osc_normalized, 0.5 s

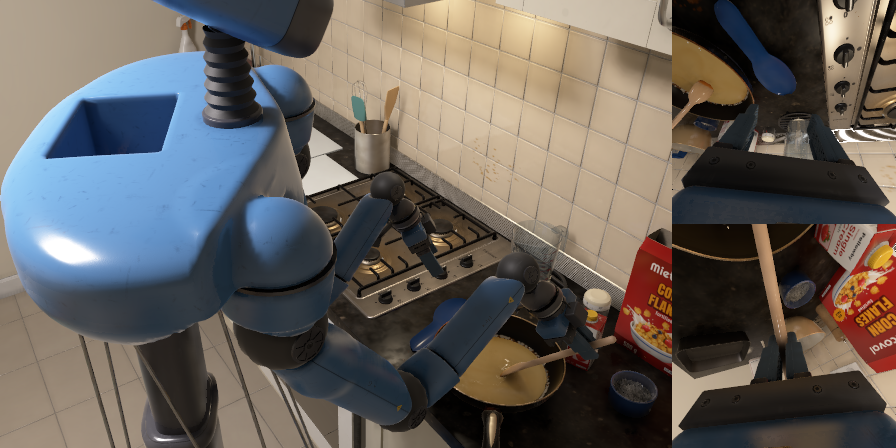R 642 47 188, 66 -17 -73, 51 82 27, 12. L 415 386 167, 49 -2 -87, 4 100 0, 70. Base. Camera 108 -810 1066, 6 84 -55, 100 -8 -2

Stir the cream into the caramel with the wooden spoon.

[0.091, 0.314, -0.003, 0.000, 0.000, 0.000, 1.00, 0.000, 0.000, 0.000, 0.000, 0.000, 0.000, -0.49, 0.000, 0.000, 0.000]
